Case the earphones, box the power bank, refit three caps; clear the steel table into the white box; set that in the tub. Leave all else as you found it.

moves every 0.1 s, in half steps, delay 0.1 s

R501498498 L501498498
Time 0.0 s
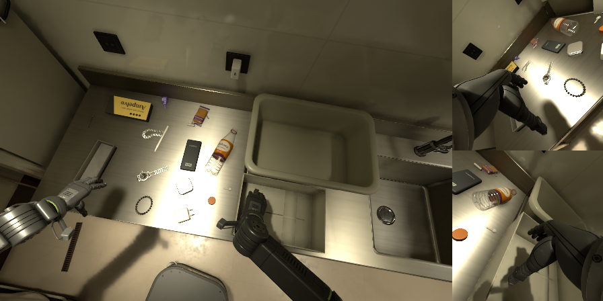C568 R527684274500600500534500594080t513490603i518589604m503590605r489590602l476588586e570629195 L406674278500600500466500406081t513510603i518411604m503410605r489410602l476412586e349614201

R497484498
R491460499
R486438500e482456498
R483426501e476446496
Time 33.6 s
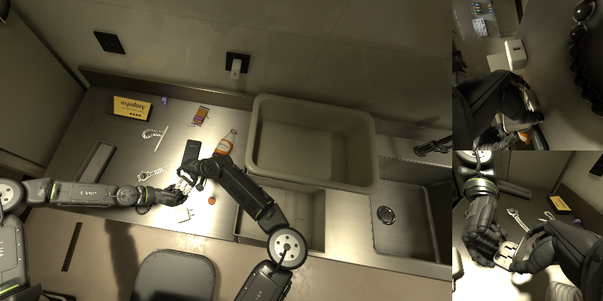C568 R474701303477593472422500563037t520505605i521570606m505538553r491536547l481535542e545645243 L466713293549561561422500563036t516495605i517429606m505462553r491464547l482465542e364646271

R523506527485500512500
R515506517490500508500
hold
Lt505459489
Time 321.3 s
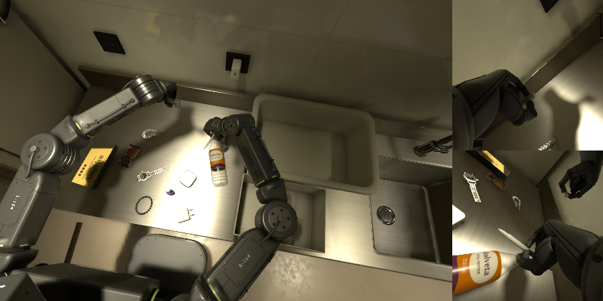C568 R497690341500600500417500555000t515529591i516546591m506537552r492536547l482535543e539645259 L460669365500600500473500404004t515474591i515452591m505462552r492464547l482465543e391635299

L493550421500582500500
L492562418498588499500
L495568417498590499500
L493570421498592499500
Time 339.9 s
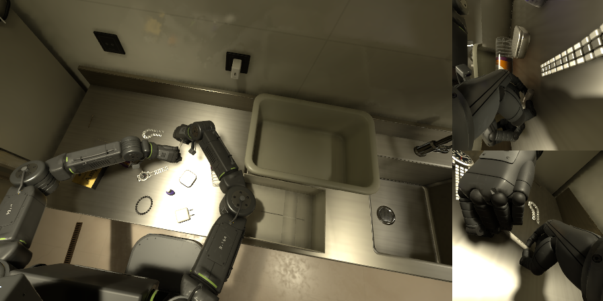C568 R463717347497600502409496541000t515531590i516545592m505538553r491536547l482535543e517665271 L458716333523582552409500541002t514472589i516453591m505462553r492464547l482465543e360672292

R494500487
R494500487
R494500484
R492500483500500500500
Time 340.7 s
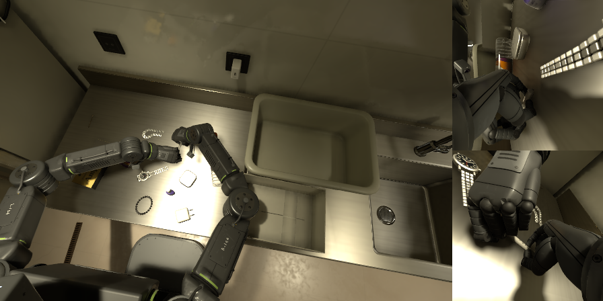C568 R462717344497600502409496542000t511531590i516545592m505538553r491536547l482535543e519665270 L458716332523582552409500541002t514471589i516452591m505462553r492464547l482465543e359672292

hold
L501500506
R494500487 L503500507
R494500484t509524483i507476476e507496497
R492500483
R492500483
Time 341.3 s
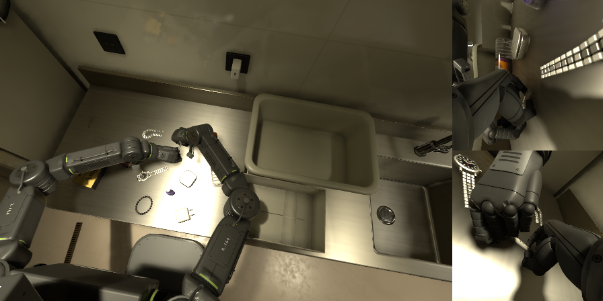C568 R462717344497600502409496542000t511531590i516546592m505538553r491536547l482535543e520665270 L458716332523582552409500541002t515471589i516452591m505462553r492464547l482465543e360672292

Rt507524481i506476478
Lt504476485
hold
hold
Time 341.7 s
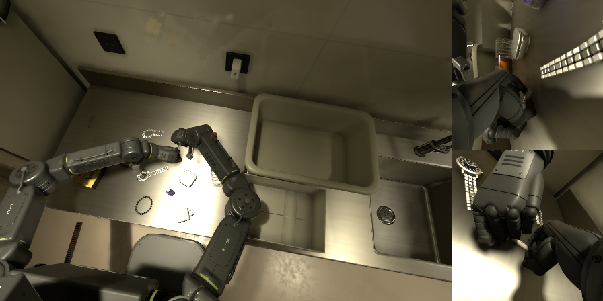C568 R462717343497600502409496542000t510532589i516546592m505538553r491536547l482535543e520664270 L458716332523582552409500541002t515471589i516452591m505462553r492464547l482465543e360672292

hold
R497502493t508521485i505478482 Lt502487494i503515491
R499502497t508517489i505481486 Lt500500501i500501500
R500502500t508515491i504483488 Lt500501500i500499500
R502500504t506513492i503485490 Lt499502500i500498500
R503500507t505512493i503486491 Lt500502500i500498500
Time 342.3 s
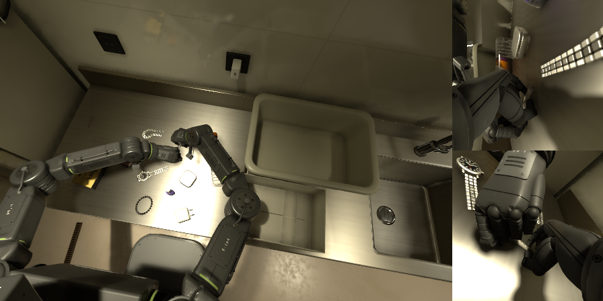C568 R462717343497600502409496542000t512531590i516546592m505538553r491536547l482535543e520664270 L458716333523582552409500541004t515473590i516451591m505462553r492464547l482465543e360672292

Rt504512494i503487492 Lt500503500i500497501
R502500504t503511494 L498496499t499508500i499490500m500501503r500500502l500500502
R502500504t503511495i502488493 L497492493t498512501i497483500m500500505r500501503l500501503
R503498507 L494482484t498508501i497483499m500500505r500502506l501503504
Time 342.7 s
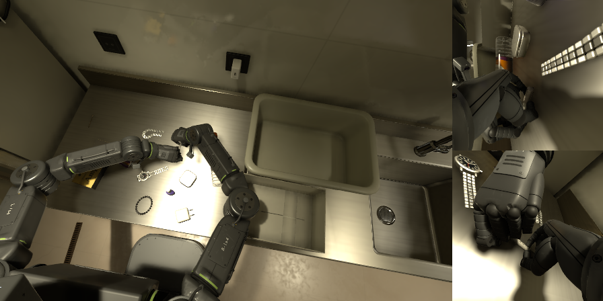C568 R462717344497600502409496542000t512530590i516545592m505538553r491536547l482535543e519664270 L458716333523582552409500541009t515477589i516447591m505462554r492464547l482465543e360672292

R506494509t503510495i502489493 L491470475t499504501i498493500m500500505l500502504
R507490514 L485458464i500501500m500501504r500500503l500500503
R508486517 L482452462m500501504r500500502l500500502
R506486513 L485462468r500500502
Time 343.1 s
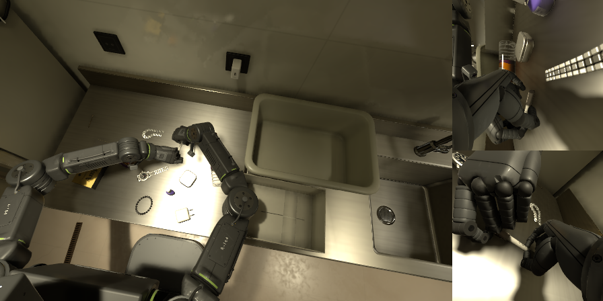C568 R463716346497600502409496542000t512530590i517545592m505538553r491536547l482535543e518664271 L456711329523582552409500540023t513485591i513435591m505463561r492466553l482467548e356670292

L491476482l500500501
hold
L501496496r500500501
Ll501500501
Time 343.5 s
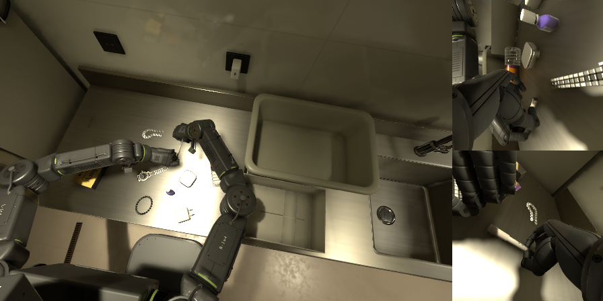C568 R464715348496600502409496541000t512530590i517545592m505538553r491536547l482535543e517663272 L455708327523582552409500540022t513485591i513436591m505463562r492466555l482467550e354669291

hold
R501496498
R504478498
R514456497
R544436488500502500500
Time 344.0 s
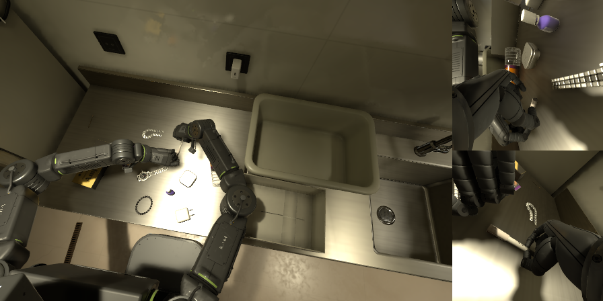C568 R464714348497600502409496542000t512530590i517545592m505538553r491536547l482535543e517663272 L455708326523582552409500541022t513485591i513436591m505463563r492466556l482467550e354669291

R576426479500506500500e561462473
R604418463500510500500
R619412447498514499500
R623410430498518499500
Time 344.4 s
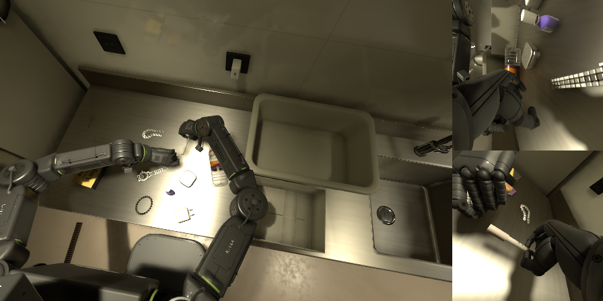C568 R474703346497600503410496544000t512530590i517545592m505538553r491536547l482535543e526658268 L455708327523582552409500541022t513485591i513436591m505463563r492466556l482467550e354669291

R621410419496518499500
R617412407496518499500
R612416399496518499500e584456395
R608420392497520498500
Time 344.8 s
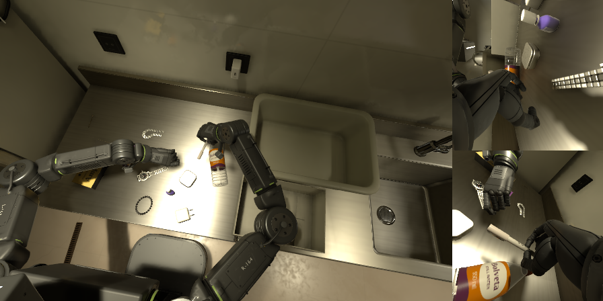C568 R496687332497600502416497554000t512530590i517545592m505538553r491536547l482535543e546650250 L455708326523582552409500541022t513485591i513436591m505463563r492466556l482467550e354669291

R605424385496520499500
R602430378496520499500
R600438374496518499500
R599452369496518499500
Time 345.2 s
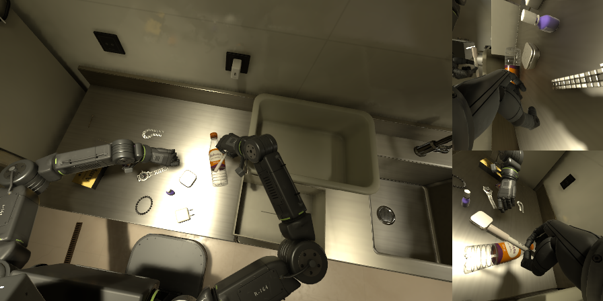C568 R513676314498600501422498563000t512530590i517545592m505538553r491536547l482535543e557645229 L455708326523582552409500541022t513485591i513436591m505463563r492466556l482467550e354669291

R598468366496518499500
R591498371496518499500
R580530380497518498500
R558576409497516498500
